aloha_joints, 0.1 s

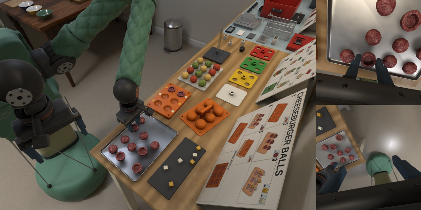R joints 116 22 -86 102 -64 98 -97, 637 77 1139, 0 0 -100, 0 -100 0, 110. L joints -25 129 22 132 112 -61 64, 560 326 900, 0 0 -100, 20 -98 0, 35. Torso joints 489. Base. Camera 1010 108 1579, -52 41 -75, 65 76 -4
[-0.439, 2.256, 0.377, 2.305, 1.947, -1.060, 1.124, 0.32, 2.028, 0.382, -1.503, 1.780, -1.109, 1.705, -1.698, 1.00, 0.489, 0.000, 0.000, 0.000]

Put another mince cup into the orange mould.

[-0.378, 2.215, 0.355, 2.292, 1.971, -1.117, 1.074, 0.28, 2.028, 0.382, -1.503, 1.780, -1.108, 1.705, -1.697, 1.00, 0.489, 0.000, 0.000, 0.000]
